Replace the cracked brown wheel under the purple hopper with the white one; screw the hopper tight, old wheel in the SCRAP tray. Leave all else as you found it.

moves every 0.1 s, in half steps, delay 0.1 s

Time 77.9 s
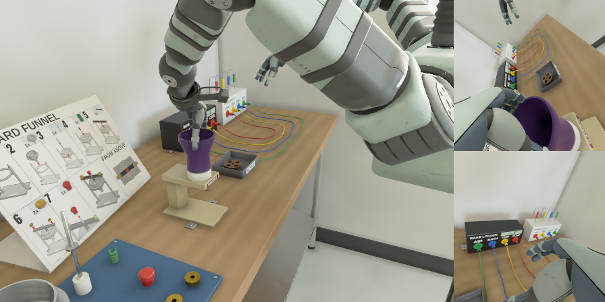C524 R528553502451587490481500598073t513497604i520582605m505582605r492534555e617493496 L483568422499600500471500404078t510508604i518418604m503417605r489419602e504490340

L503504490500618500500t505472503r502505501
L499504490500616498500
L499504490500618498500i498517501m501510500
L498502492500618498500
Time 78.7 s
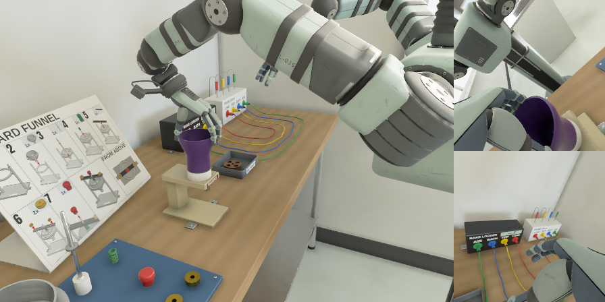C524 R528553502451587490481500598073t513497604i520582605m505582605r492534555e617493496 L482568421499600502408498539078t514509604i518418604m503418605r489420603e505497377

L498502498498604498500t500471503i498518501r501503500
L498500500498576500500
L500500500498546500500t498471503
L500500498498520500500e503512514
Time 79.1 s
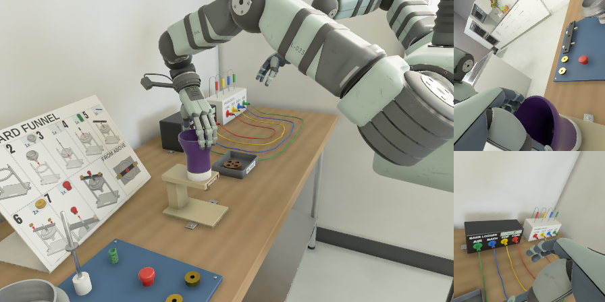C524 R528553502451586490481500598073t513497604i520582605m505582605r492534555e617493496 L482569422500600501452499588078t515508604i518418604m503418605r489419602e515498392

hold
Lt497472503i498519501
hold
Lt499485503i499510501m501506500r501502500
Lt500498500i500501500m500501500r500501500
Lt501500500i500499500m500499500r500499500
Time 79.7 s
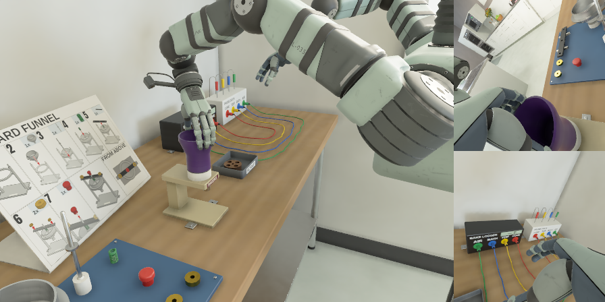C524 R528553502451587490481500598073t513497604i520582605m505582605r492534555e616493496 L481569422500600501457499590079t513509604i518417604m503418605r489419602e516499394

Lt501500500
Lt500500499i499500500m500499500r500499500
Lt500501499i499500500m500499500r500499500
Lt500504497i499496500m500496500r500496500
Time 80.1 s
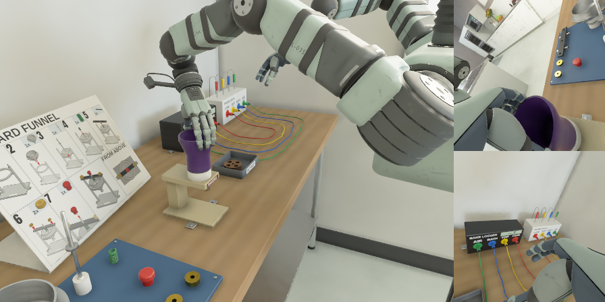C524 R528553502451587490481500598073t513497604i520582605m505582605r492534555e617493496 L481569422500600500457500590081t514510603i518415604m503416605r489417602e516499394

Lt498509496i499491498m500489497r501488498
Lt499508496i500488495r501487497
Li500493497
L502498496500492500500t500504498i500496498m501496498r500495497
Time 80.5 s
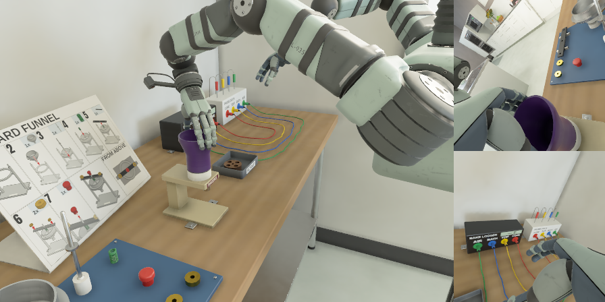C524 R528553502451586490481500598073t513497604i520582605m505582605r492534555e617493496 L481569422500600500457500590081t513519598i518403600m503405603r490404600e516499394

L502496496500474500500t498506496i500496497m501494496r500494496
L504494494500446500500t500505497i500496497m500494496r500494496
L504496492500414500500i500497497r500496497
L504496492500390500500t501500500
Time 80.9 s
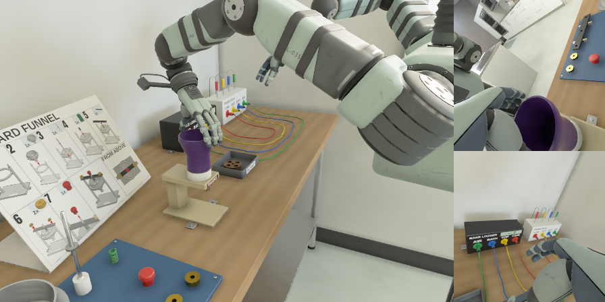C524 R528553502451586490481500598073t513497604i520582605m505582605r492534555e617493496 L482568421500600500424500565081t512524595i518399597m503399599r489398596e509499386

L505498492500386500500t500498501m500499499
L508498494500384500500
L510498495500384500500
L508498498500384500500
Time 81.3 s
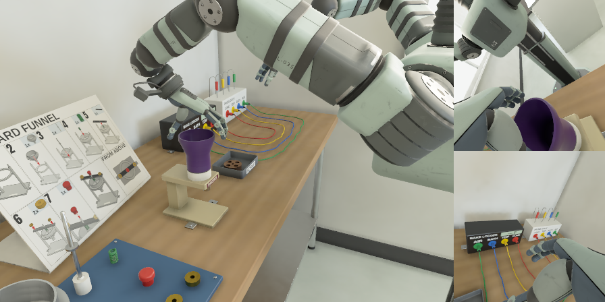C524 R528553502451587490481500598073t513497604i520582605m505582605r492534555e617493496 L483568421500600500402500482081t512522596i518399597m503398598r489398595e502495365

L508500500500386500500
L506500502500386500500e502488398
L506500504500386500500
L504500506500384502500
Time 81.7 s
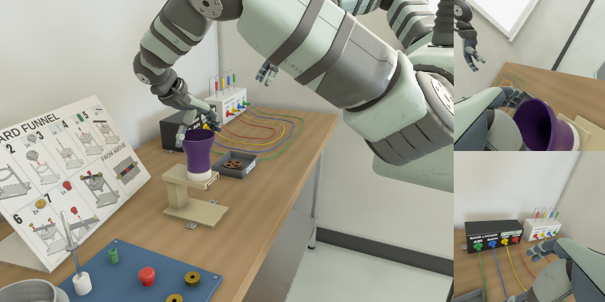C524 R528553502451587490481500598073t513497604i520582605m505582605r492534555e617493496 L484568421500600500442500419081t512522596i518399597m503398598r489398595e502492348

L502498506500384502500
L502498506500384500500
L500498506500384500500
L496498506500386502500t500497502i500503502m500503502r500504502e527462554
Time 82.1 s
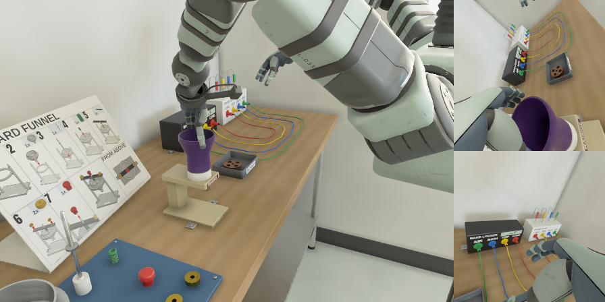C524 R528553502451587490481500598073t513497604i520582605m505582605r492534555e616493496 L484568422501600500538500407081t512522596i518399597m503398598r489398595e509484339

L496498504500392502500t500495503i500504503m500505503r500505504
L494498502500392500500i500504503m500505503r500505503e541466610
L494496502500388500500i500505503m500505503r500505503
L494498502500386502500
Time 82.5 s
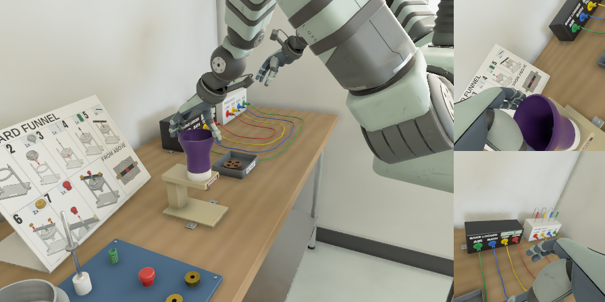C524 R528553502451587490481500598073t513497604i520582605m505582605r492534555e616493496 L483568423501600500594499466081t512517599i517404600m503404601r490404599e518477361

L494500500500384502500t500499501
L494502498500390500500t500499501i500501501m500501501
L496504496500418500500t500498501
L498504496500450502500t500497501i500503502m500502501r500503502
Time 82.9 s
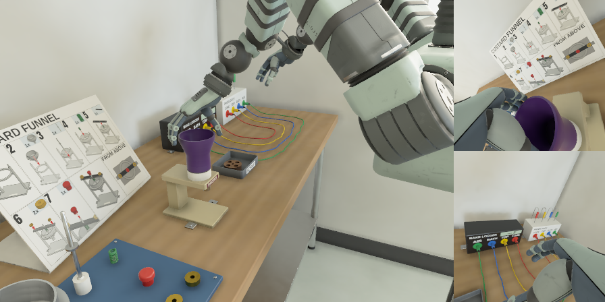C524 R528553502451586490481500598073t513497604i520582605m505582605r492534555e616493496 L482568423500600500591500541081t512516600i517406602m503406603r490406600e525482384

L500502494500476502500t501500500i500502501m500501500r500503501
Lt500497502i500505502m500503502r500503502
Lt500494503i500507503m500506502r500505501
L500498498t500491503i500509502m500509502r500508501
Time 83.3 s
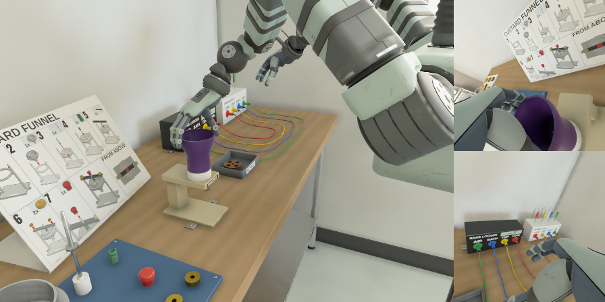C524 R528553502451586490481500598073t513497604i520582605m505582605r492534555e617493496 L482569423500600500586500551081t513513602i517411604m503409604r490410602e525483386

Lt500489502i500502500m500511500
Lt500492502i500502501m500499500r500502500
Lt500483503i500507502m500499500
Lt501475503i500515504m500502501
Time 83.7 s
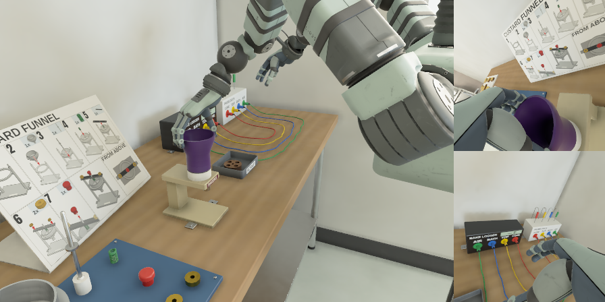C524 R528553502451586490481500598073t513497604i520582605m505582605r492534555e617493496 L482569423499600500586500551081t512508604i517411604m503414605r490415602e525483387

Lt501477503
L498500496502506498500t501472503i500521504m500509501r500501500
L500502496502524498500t501473503r500505500
L500502496500548500500m500508500
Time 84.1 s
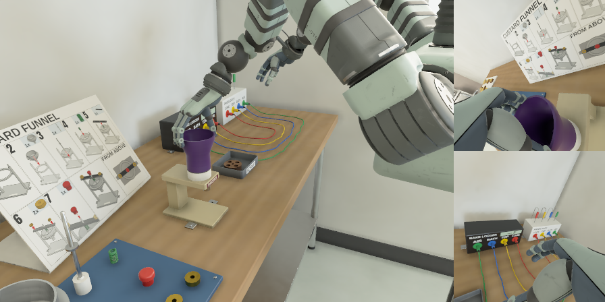C524 R528553502451586490481500598073t513497604i520582605m505582605r492534555e616493496 L482568423500600501590500544081t512508604i517412605m503416606r490417602e525482384

L502504496500582498500t502471503m500507500
L506504496500606498500i500519503r500504501
L508506496500616498500
L510508495500618496500
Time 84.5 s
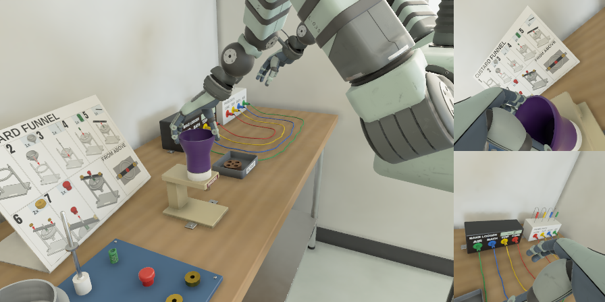C524 R528553502451586490481500598073t513497604i520582605m505582605r492534555e616493496 L482568423499600500596501474080t513507604i517413605m503416606r489419602e520477365

L512508495500614496500
L512508495500612498500t499472502m500508500r501503500
L512508493500614498500
L512508493500618498500
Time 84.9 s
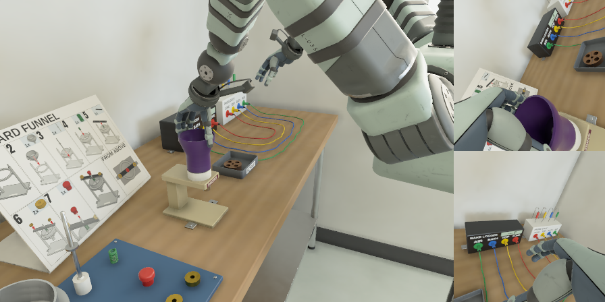C524 R527553502451587490481500598073t513497604i520582605m505582605r492534555e616493496 L483568422499600501544501410080t511506604i517412604m503414605r489417602e510484340

L510508493500618498500t502474503m501510501r501505501
L507508492498618498500
L505506492498620500500
L505508492498620500500
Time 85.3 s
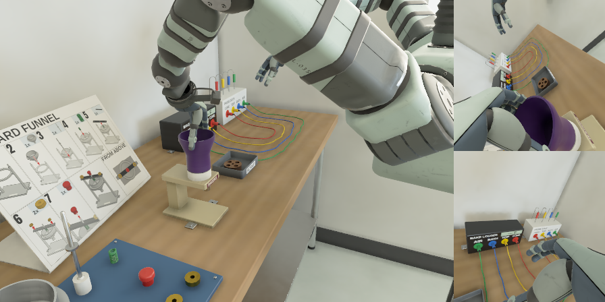C524 R527553502451587490481500598073t513497604i520582605m505582605r492534555e616493496 L483568421499600501459501409081t510508604i517413605m503415606r489417602e503490342

L504508492498620500500t505472503m500508500r500503500
L504506492498620500500
L502506494498620500500
L502506494498618500500r501504500
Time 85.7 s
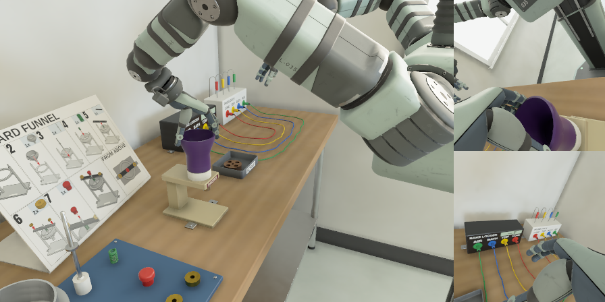C524 R528553502451587490481500598073t513497604i520582605m505582605r492534555e617493496 L482568421500600501403500475080t512507604i517413605m502415606r489418602e502495364

L500506494498618500500
L500504496500618500500
L500504496500618500500e544516593
L498504496500614502500
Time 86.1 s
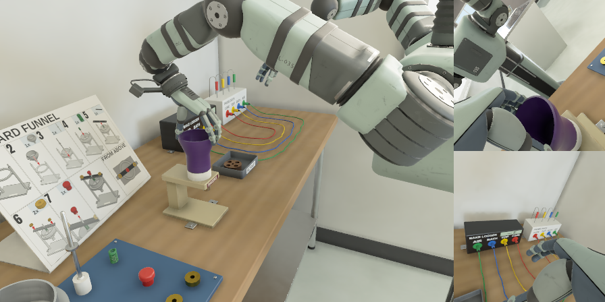C524 R528553502451587490481500598073t513497604i520582605m505582605r492534555e617493496 L482568422500600501414500550080t513508604i517414605m502416606r489419602e505499380

L500504498500588502500
L500504496500558500500t500473503r501504501
L500504494500530500500
Lt498473503
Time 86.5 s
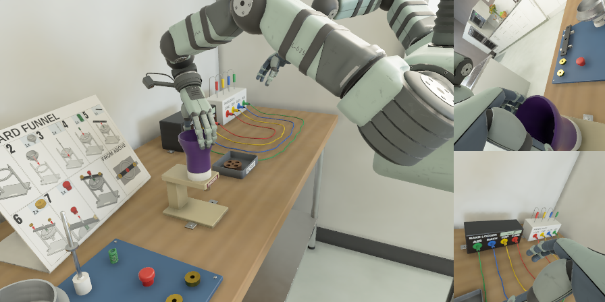C524 R528553502451586490481500598073t513497604i520582605m505582605r492534555e617493496 L481568422500600500456500590080t514508604i517414605m503416606r489419602e516499394

L500502494502502500500
hold
Lt499479503i500513503m501505500r501502500
L502504496t500493502i500504501m500502500r500501500
Lt501500500i499500500m500499500r500499500
Lt501500500i499500500
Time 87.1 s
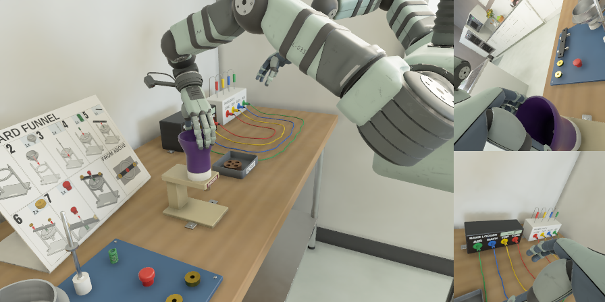C524 R528553502451586490481500598073t513497604i520582605m505582605r492534555e617493496 L481569422500600500457500590081t513510603i518412604m503415606r489418602e516499394

Lt501500500m500499500r500499500
Li501500500m500499500r500499500
Lt500503498i501499500m500497500r500497500
Lt498506496i500493497m500491497r500491499
Lt499508495i500492496r500488497
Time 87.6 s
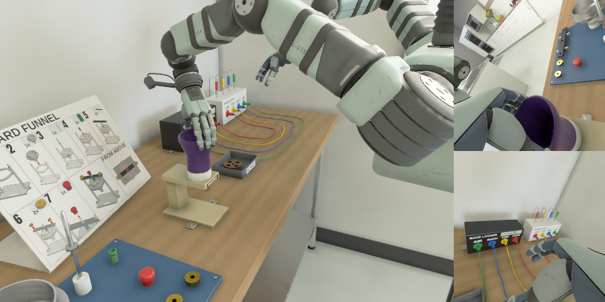C524 R528553502451586490481500598073t513497604i520582605m505582605r492534555e617493496 L481569422500600500457500590081t513514601i518408603m503411605r489414602e516499394

Lt500505498i500493496m501494497r501490497
L502498496500498500500t501503498i500493494m501495497r501493496
L502496496500482500500t500505497i500491494m500493496r501493495
L502494494500458500500i500496496m500494496r500494496
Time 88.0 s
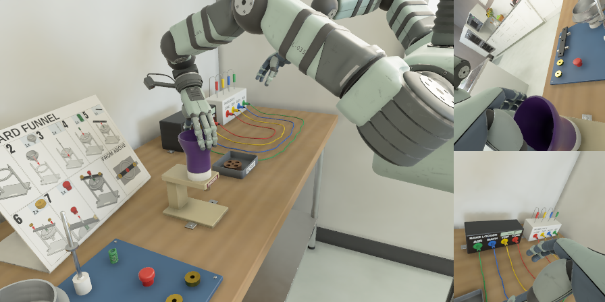C524 R528553502451586490481500598073t513497604i520582605m505582605r492534555e617493496 L482569422500600500452500588081t513520598i518400598m503402601r490402598e515499393

L502494494500424500500t500503498m500496497
L504496492500398500500r500498499
L505498492502386500500
L508498494502384500500
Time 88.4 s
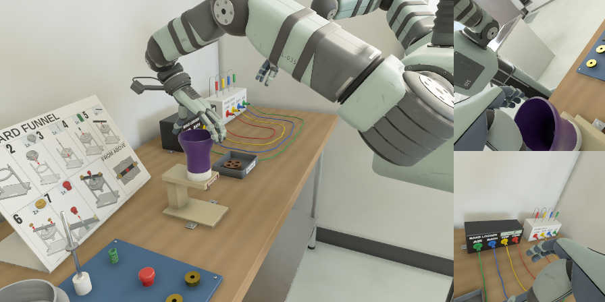C524 R528553502451587490481500598073t513497604i520582605m505582605r492534555e617493496 L482568421500600500406500535081t513523596i518399597m503399598r490398595e506498379

L510498495500384500500
L508500498500384500500
L508500500500384500500
L508500502500386500500
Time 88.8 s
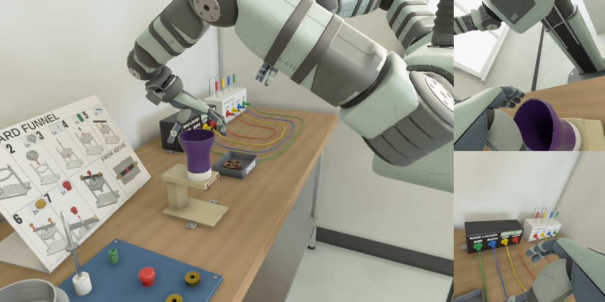C524 R528553502451586490481500598073t513497604i520582605m505582605r492534555e617493496 L483568421500600500414500449081t513523596i518399597m503398598r490398595e502493356

L506500502500386500500
L504500504500386500500
L504498506500384500500e516488439
L502498506500384500500
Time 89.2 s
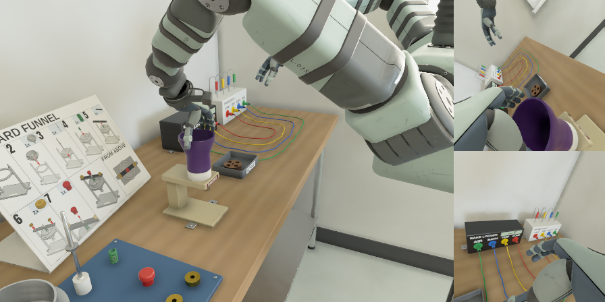C524 R528553502451587490481500598073t513497604i520582605m505582605r492534555e617493496 L484568421500600500474500403081t513523596i518399597m503398598r490398595e504490341

L500500504500384502500
L498498506500386502500t500499501i500501501m500501501r500502501
L496496506500388502500t500495503i500505503m500505503r500505503e531460576
L494498504500392500500i500505503m500505503r500505503
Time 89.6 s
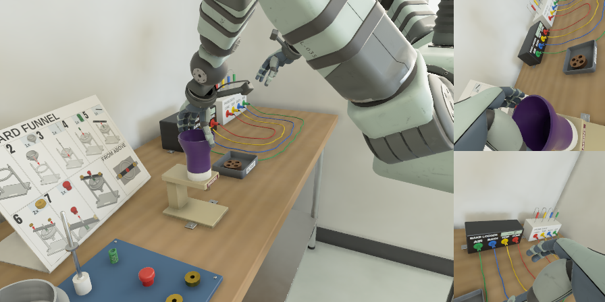C524 R528553502451587490481500598073t513497604i520582605m505582605r492534555e616493496 L483568422500600500566500425081t513521597i518400598m503400599r490400596e512481345

L494498502500392500500i500505503m500505503r500505503
L494496502500384502500i500504503m500504503r500503502
L494498500500382502500t500498501m500502502
L494502498500384502500t500498501m500501501
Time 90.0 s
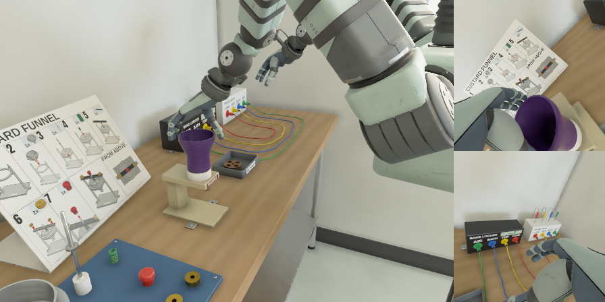C524 R528553502451587490481500598073t513497604i520582605m505582605r492534555e616493496 L482568423500600500600500501081t513517599i518405601m503405603r490405599e522477372

L496504498500406500500i500502501m500501500
L498506498502438500500t500492503i500508503m500505501r500505503
L500504494500468500500t500500501i500504502m500503502r500502501
L500500494500488500500t500498502i500505502m500505502r500505502
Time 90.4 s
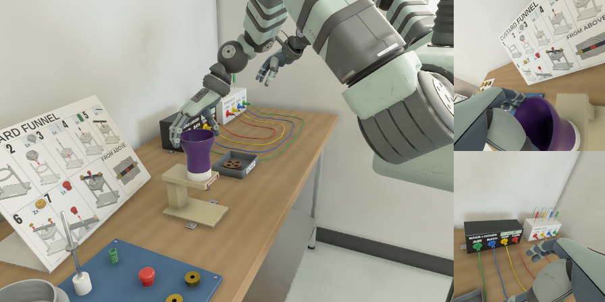C524 R528553502451587490481500598073t513497604i520582605m505582605r492534555e616493496 L481569423500600500587500550081t513513602i518411604m503409604r490408601e525483386

L502498496t500496502i500506501m500507501r500506501
Lt500491503i500509501m500510501r500509501
Lt500498501i500496499m500506501r500506500
Lt500496501i500505501m500501500r500505500
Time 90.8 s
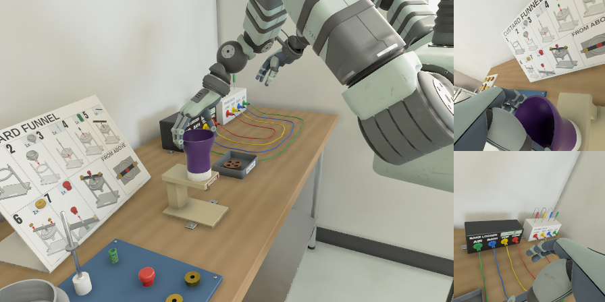C524 R528553502451586490481500598073t513497604i520582605m505582605r492534555e616493496 L482569423500600500586500551081t513512603i518414604m503416605r490416602e525483386

Lt500480504i499516502m500504500r500505500
Lt501465503i499526502m500509500
Lt501458501i499526501m500512500
L500500498500502500500r500506501
L500500498500516500500m500512500r500507501
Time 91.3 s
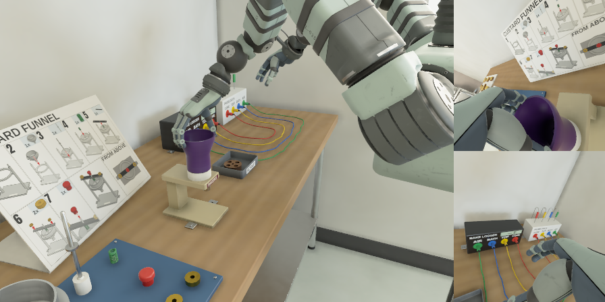C524 R528553502451586490481500598073t513497604i520582605m505582605r492534555e616493496 L482569423500600501587499550078t513508604i517417605m503417605r490420602e525483386

L502500498500536500500
L504502498500566500500r501505500
L506502498500596500500
L508502496500610500500
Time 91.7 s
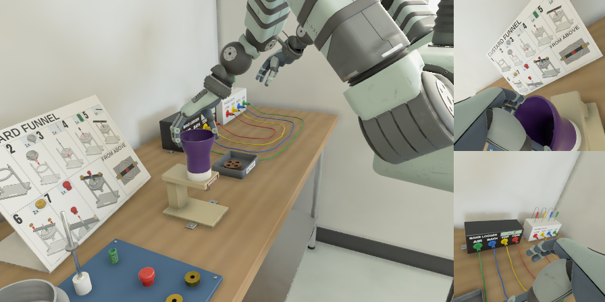C524 R528553502451586490481500598073t513497604i520582605m505582605r492534555e616493496 L482569423500600500599500515078t513508604i517417605m503417605r489420602e524480379

L510504495500614500500
L512504495500612498500
L512504493500610498500
L514504493500610498500t500462501r501507501
